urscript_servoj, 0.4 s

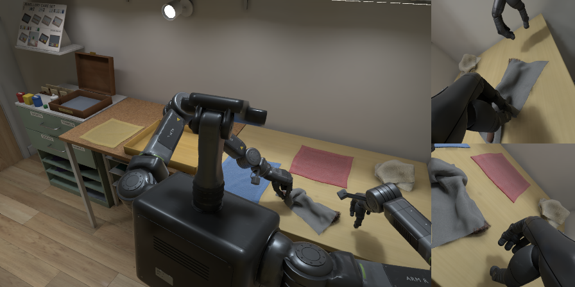R joints 87 67 -84 111 67 -54 30, 521 -279 836, 0 0 -100, 95 32 0, 36, tips 15 21 124, 21 73 126, 4 72 126, -12 73 122, -28 75 109. L joints 117 19 -136 98 -14 -3 122, 527 -27 809, 12 -22 -97, -45 86 -25, 0, tips 14 -41 124, 20 -50 125, 7 -45 63, -10 -43 56, -22 -42 51. Torso joints 199. Base. Camera -337 -272 1602, 71 46 -54, 54 -84 -1
servoj([1.5244, 1.1773, -1.4722, 1.9330, 1.1661, -0.9498, 0.5320]) # right
rq_move(158) # right
set_thumb([0.015, 0.021, 0.124]) # right
set_index([0.021, 0.073, 0.126]) # right
set_middle([0.004, 0.072, 0.126]) # right
set_ring([-0.012, 0.073, 0.122]) # right
set_little([-0.028, 0.075, 0.109]) # right
servoj([2.0485, 0.3373, -2.3759, 1.7121, -0.2396, -0.0458, 2.1365]) # left
rq_move(255) # left
set_thumb([0.014, -0.041, 0.124]) # left
set_index([0.020, -0.050, 0.125]) # left
set_middle([0.007, -0.045, 0.063]) # left
set_ring([-0.010, -0.043, 0.056]) # left
set_little([-0.022, -0.042, 0.051]) # left
set_torso([0.199])
set_base([0.000, 0.000, 0.0000])

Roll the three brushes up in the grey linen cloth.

rq_move(160) # right
set_middle([0.004, 0.073, 0.126]) # right
servoj([1.9844, 0.5097, -2.3032, 1.7842, -0.3123, -0.0514, 2.0548]) # left
set_thumb([0.016, -0.060, 0.117]) # left
set_index([0.019, -0.033, 0.118]) # left
set_ring([-0.011, -0.043, 0.056]) # left
set_little([-0.021, -0.042, 0.051]) # left
set_base([0.000, 0.000, -0.0002])
